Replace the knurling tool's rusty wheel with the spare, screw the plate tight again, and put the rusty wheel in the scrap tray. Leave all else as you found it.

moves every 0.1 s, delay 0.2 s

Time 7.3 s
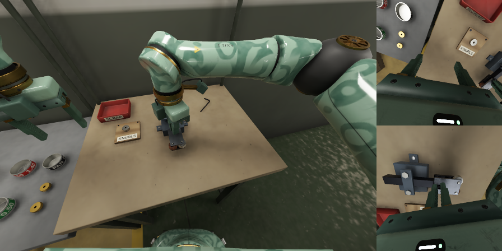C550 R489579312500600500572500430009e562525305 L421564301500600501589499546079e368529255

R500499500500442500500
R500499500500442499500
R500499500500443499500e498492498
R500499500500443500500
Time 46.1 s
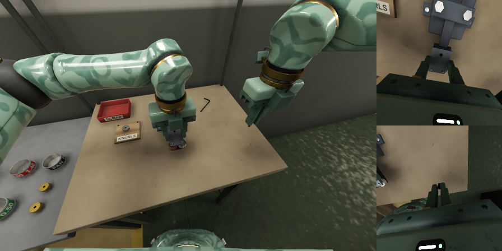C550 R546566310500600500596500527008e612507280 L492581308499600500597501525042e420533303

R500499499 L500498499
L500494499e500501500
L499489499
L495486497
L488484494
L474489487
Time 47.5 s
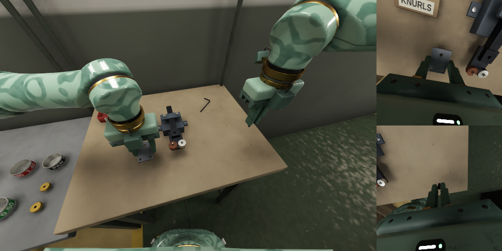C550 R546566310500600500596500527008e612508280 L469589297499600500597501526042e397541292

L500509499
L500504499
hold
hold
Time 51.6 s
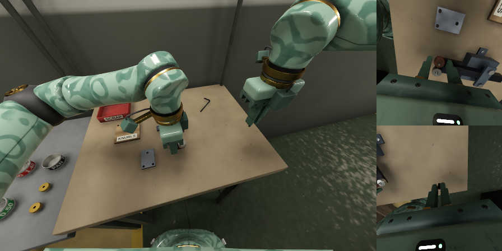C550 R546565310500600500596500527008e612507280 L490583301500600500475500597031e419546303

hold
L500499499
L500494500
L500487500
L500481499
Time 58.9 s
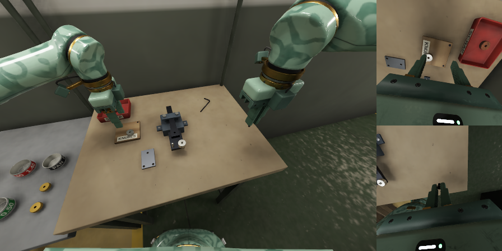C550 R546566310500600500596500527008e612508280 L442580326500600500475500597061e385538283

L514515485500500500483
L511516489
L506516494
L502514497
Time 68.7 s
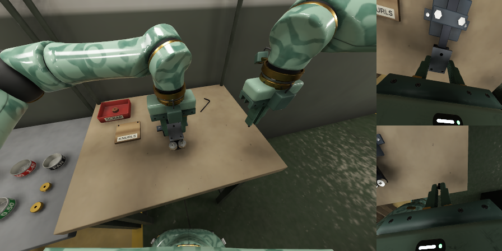C550 R546566310500600500596500527008e612508280 L492577310500600500597500525042e419529303

L501506493
L501506495
L501506498
L500506499
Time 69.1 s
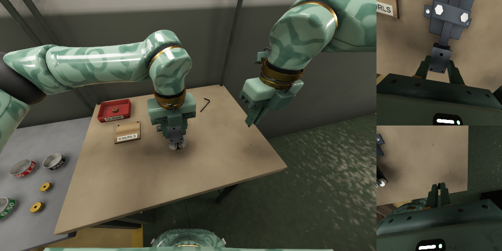C550 R546566310500600500596500527008e612508280 L492579308500600500597500525042e420530303

L500506499
hold
hold
hold
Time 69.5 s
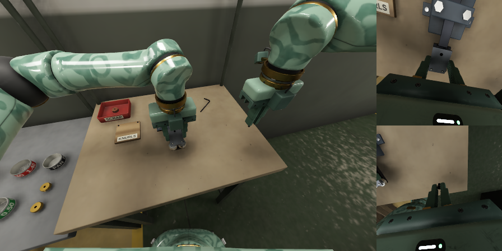C550 R546566310500600500596500527008e612508280 L492581308500600500597500525042e420532303

L500500499500500500512
hold
hold
hold
L500495500
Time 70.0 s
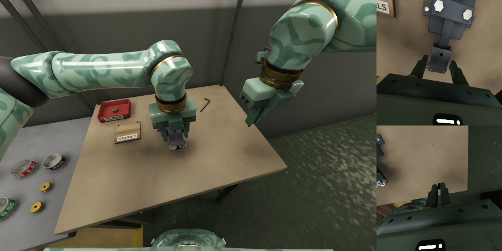C550 R546566310500600500596500527008e612508280 L492581308500600500597500525054e420532303

L500488500
R495500500500499500500 L496480499
R487500500500498500500 L489474498
R477501500500495500500 L475476495
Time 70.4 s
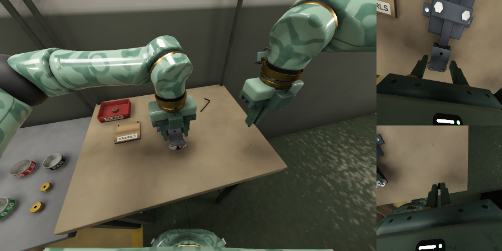C550 R545566310500600500596500527008e611508281 L492578308500600500597500525054e419529303

R467502501500493500500 L459484493e461493484
R456502502500491500500 L449489491e452499478
R447502502501489500500 L444491490
R443503502501487500500 L443492490
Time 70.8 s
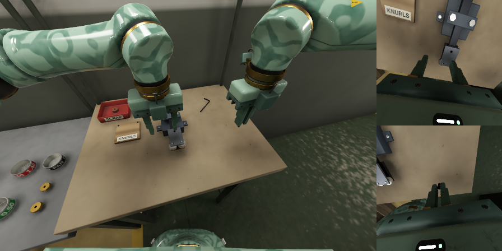C550 R534567311500600500594500535008e600506289 L478569306500600500597500525054e404525296

R441503502500487501500 L443491490
R442503502500487501500 L444491490
R447503502501488501500 L447492490
R455504501501490501500 L452493491
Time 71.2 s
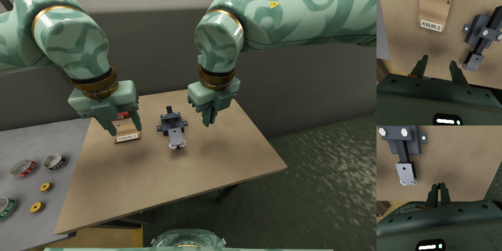C550 R509568311501600500585500552008e576506298 L454566302500600501597500525054e383524279

R466506501501492501500 L461494493
R479509501501495501500 L471496495
R491512501500498500500 L480497496
R497510500 L489498497
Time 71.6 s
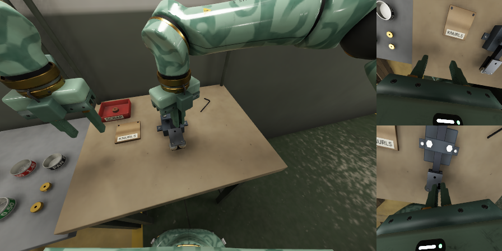C550 R491571312500600501577499564008e562508301 L435563299500600501597500525054e372525263

R500504500 L496499499500500500500
L499499500
hold
hold
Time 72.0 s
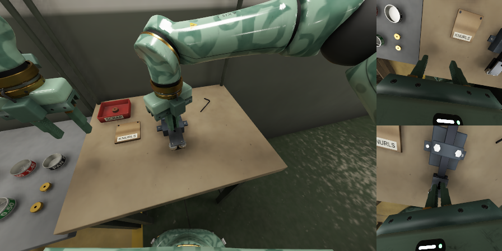C550 R489574312500600500577500564008e560510301 L430562298500600500597500525054e371525260

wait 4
R501500500
R501502500
R500504499
R500505499
hold
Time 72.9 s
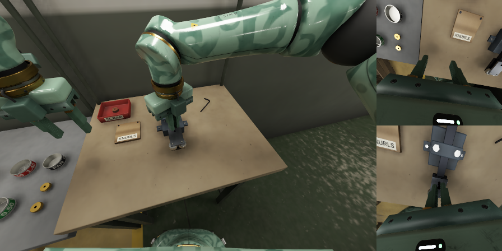C550 R489575312500600500577500564008e560510301 L430562298500600500597500525054e371525260

hold
hold
R500502500
R500504500
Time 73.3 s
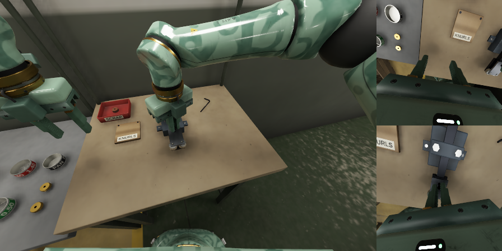C550 R489576312500600500577500564008e560511301 L430562298500600500597500525054e371525260

R500504499
R500504499500504500500
R500503499500524500500
R500501499500546501500
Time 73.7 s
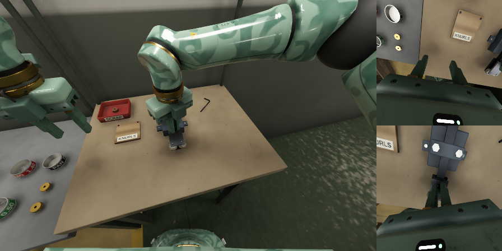C550 R489578312500600500578499562009e560512302 L430562298500600500597500525054e371525260

R501499500501556501500
R501499500500558500500
R501499500500558500500
R501499500500558500500
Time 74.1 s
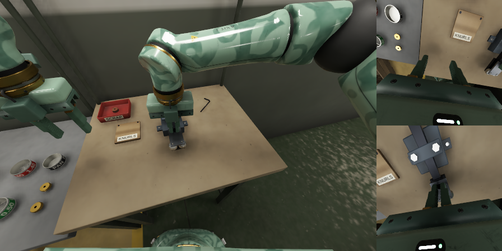C550 R489578312500600500599500490008e561513302 L430562298500600500597500525054e371525260

R501500500501558500500
R501500500501558500500
R501500499500558500500
R502500499500558500500
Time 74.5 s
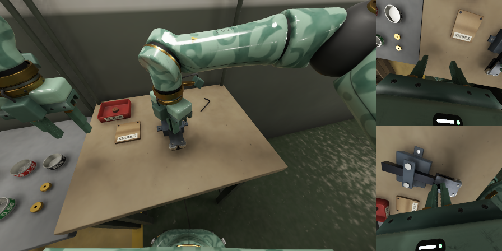C550 R489578312500600500555500417008e561515303 L430562298500600500597500525054e371525260

R502500499500558500500
R502500499500554500500e502511503
R502500499500534500500
R501500499500512500500
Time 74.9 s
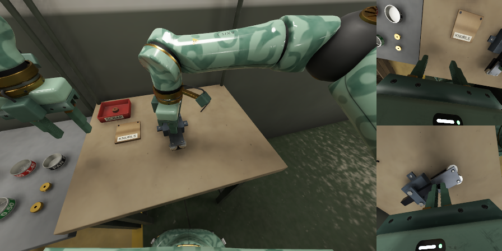C550 R489578312500600500473500404008e562519304 L430562298500600500597500525054e371525260

hold
hold
R502500499500500499512
hold
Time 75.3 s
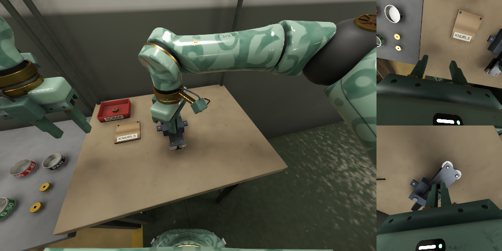C550 R489578312500600500463500407008e562519304 L430562298500600500597500525054e371525260

hold
R500499499
R500498499
R500492499
R501485501500498500503
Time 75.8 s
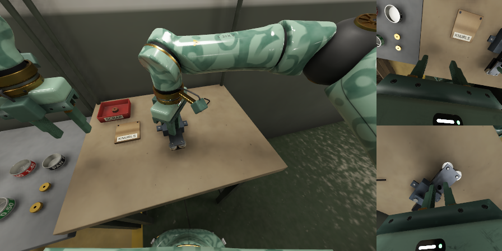C550 R490578312501600500463500407020e562519304 L430562298500600500597500525054e371525260

R506482509500491500500
R512484519500483500507
R520495530500472500500
R527506540499463500507
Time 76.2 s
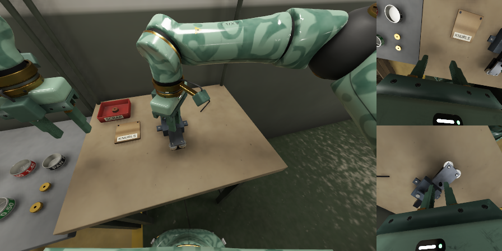C550 R491572315501600500472501404031e563514303 L430562298500600500597500525054e371525260

R530510545499458500500
R530510545500457500507
R529510543501458500500
R528510541501461500504
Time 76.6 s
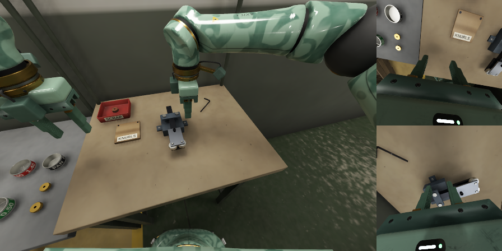C550 R502574333500600499527499404045e569515303 L430562298500600500597500525054e371525260

R524508535500467499500
R518506527500473499500
R512504519500481500500
R508503512501488500500
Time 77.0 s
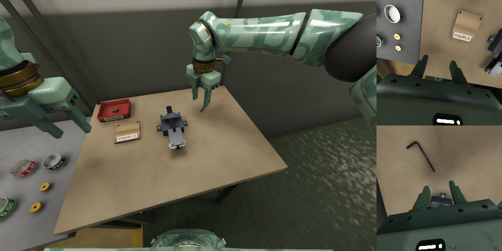C550 R513578350500600499573499432048e568518303 L430562298500600500597500525054e371525260

R504501506501494500500
hold
R500500499
hold
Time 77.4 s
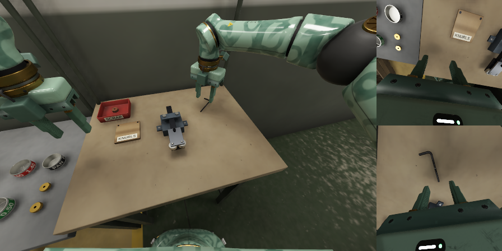C550 R516579355500600500583500444048e568519304 L430562298500600500597500525054e371525260

R500501499500500500492
R499507500
R499516500500500500487
R498524500
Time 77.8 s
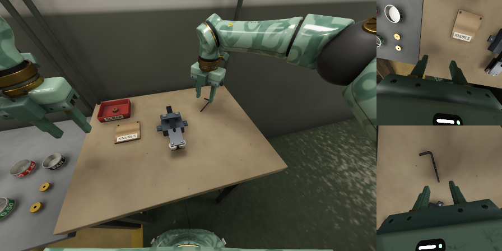C550 R516580355500600500583500444040e568520304 L430562298500600500597500525054e371525260

R498526500500499500497
R498522500
R499516499
R500512499
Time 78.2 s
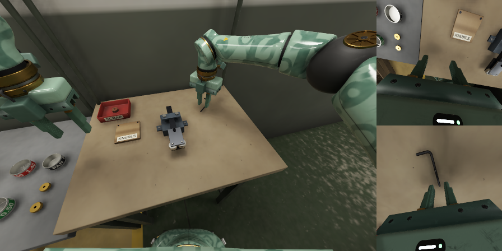C550 R515590355500600500583500445024e567526305 L430562298500600500597500525054e371525260

R500510499
R500505500
R500501500
hold
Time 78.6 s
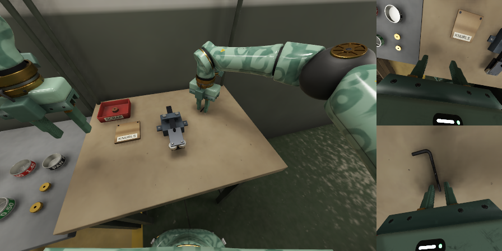C550 R515595355500600500583500445024e567528306 L430562298500600500597500525054e371525260

hold
R500501500500500499476 L510498501500501496500
R500500500 L523495503500502491496
R501494499 L536492506500504485500
R502485499 L548490507501506480496
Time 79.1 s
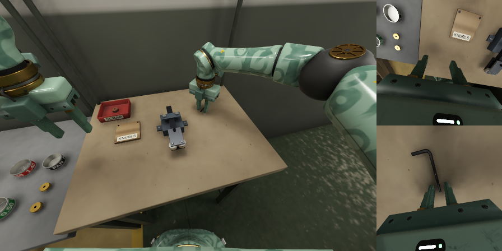C550 R515595355500600500583500445005e567528306 L434562298504600500597496524054e372526262

R501474500 L559487509502507476500
R499467499 L567484510503507472496
R498460496 L569483510504507471500
R497457492500503501500 L568483510505507471500
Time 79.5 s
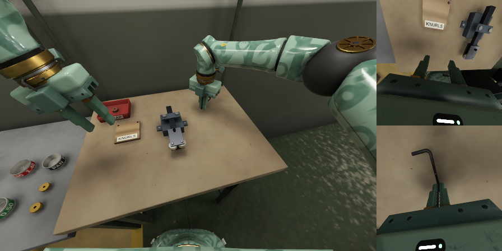C550 R515587355501600500583500445004e567523305 L456557302534594500593466515043e376529271

R496466489500516505500 L559484508505506474500
R494479486499530508500 L547487507504504479497
R493486484497537510500 L534490505503503485500
R492488481496540511500 L522493503502502490500
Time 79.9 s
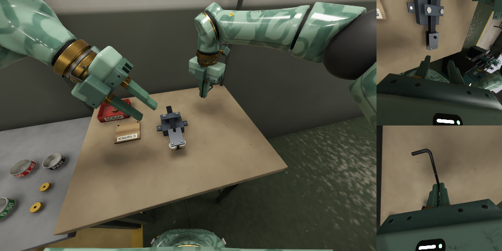C550 R514572351496600500573503432004e571515302 L483550305567574500574433503040e384537281

R491490479494540512500 L511496501502501494500
R490490478492540512500
R490491477490539511500
R490491477489539511500
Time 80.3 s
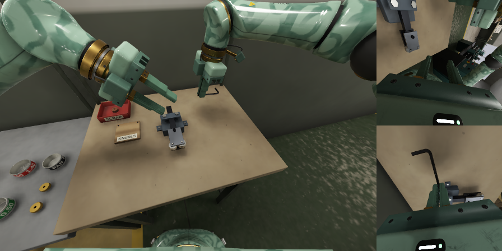C550 R510567343479598500521504402004e582517301 L491548307576565500565424500040e386540283

R490490478487539511500
R491490478486538511500e519516496
R491490477484537511500e518516496
R491490477482537512500
